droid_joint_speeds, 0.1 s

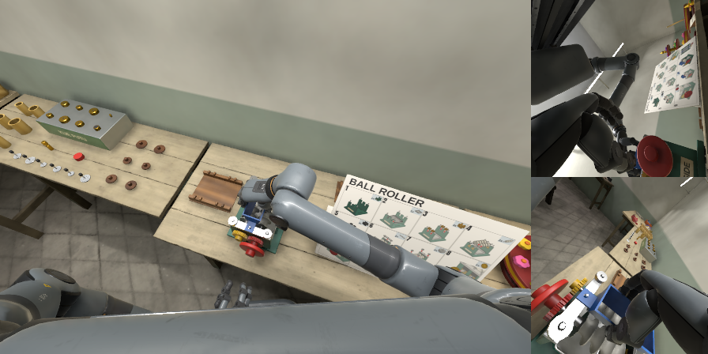R joints 10 30 -50 122 26 -65 -8, 418 9 958, 11 -4 -99, 39 92 0, 42, tips 17 15 123, 26 74 124, 6 74 124, -14 43 56. L joints 23 39 -119 75 -121 -101 104, 203 69 913, 91 -41 0, 27 61 -74, 62, tips 17 -8 123, 27 -86 124, 6 -86 124, -13 -40 67. Torso joints 813. Base. Head -3 56. Camera 119 -3 1556, 56 -3 -83, -5 -100 0

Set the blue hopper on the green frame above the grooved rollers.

[0.01, 0.00, -0.01, 0.13, -0.07, -0.08, 0.05, 0.72, 0.000, 0.000, 0.000, 0.000, 0.000, 0.000, 0.000, 0.000, 0.000, 0.000, 0.000, 0.000, 0.00, 0.00, 0.00, 0.00, 0.00, 0.00, 0.00, 0.35, 0.000, 0.000, 0.000, 0.000, 0.000, 0.000, 0.000, 0.000, 0.000, 0.000, 0.000, 0.000, 0.000, 0.000, 0.000, 0.00, 0.00, 0.00]
